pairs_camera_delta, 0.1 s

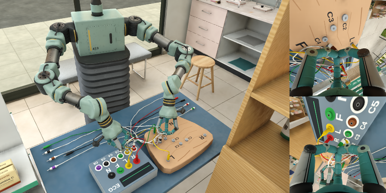R -98 231 1014, 42 78 46, -23 -40 89, 2, tips 0 -11 132, 6 3 130, -7 6 132. L 109 189 1112, -6 98 17, 84 14 -52, 1, tips 0 8 133, 7 -4 130, -7 -7 133. Base. Camera 929, 4 -79 -61

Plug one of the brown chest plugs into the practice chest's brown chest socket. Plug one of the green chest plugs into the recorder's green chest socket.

R: position x=-1 y=+0 z=+0 rotation rx=-0.1 ry=-0.1 rz=+0.0 grip=-1 thumb thumb_x=+0 thumb_y=+2 thumb_z=-1 index index_x=-1 index_y=+0 index_z=-1 middle middle_x=+4 middle_y=-3 middle_z=-3 | L: position x=-1 y=+0 z=+0 rotation rx=-0.3 ry=+0.0 rz=-0.1 grip=-1 thumb thumb_x=+0 thumb_y=-7 thumb_z=-5 index index_x=-3 index_y=+2 index_z=-2 middle middle_x=+7 middle_y=+7 middle_z=-7 | base forward=+0 left=+0 turn_left=+0.0
